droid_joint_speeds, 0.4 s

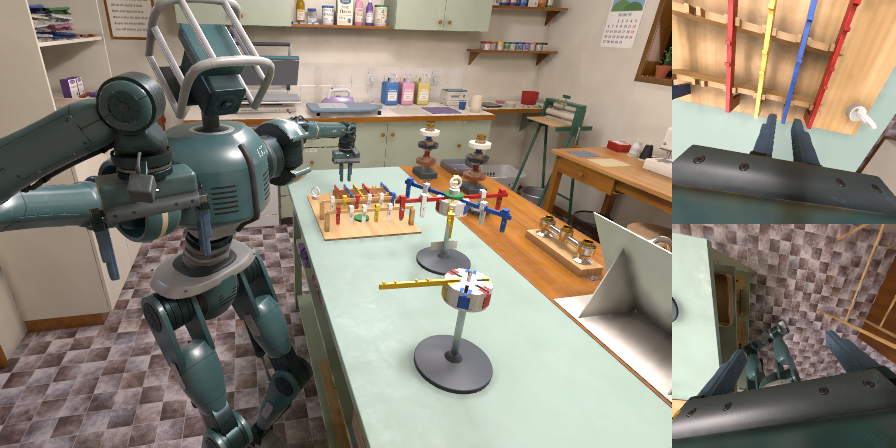R joints 144 70 -107 110 -60 116 -116, 331 -344 1218, -1 0 -100, -35 -94 0, 110. L joints 94 129 -102 47 -85 82 -125, -109 778 926, 1 0 -100, -68 -74 0, 22. Torso joints 418. Base. Camera 804 -609 1511, -51 74 -44, 82 58 3

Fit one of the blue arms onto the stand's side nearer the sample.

[0.00, 0.00, 0.00, 0.00, 0.00, 0.00, 0.00, 0.00, 0.00, -0.01, 0.00, -0.01, 0.00, 0.00, 0.00, 0.80, 0.000, 0.000, 0.000, 0.000]
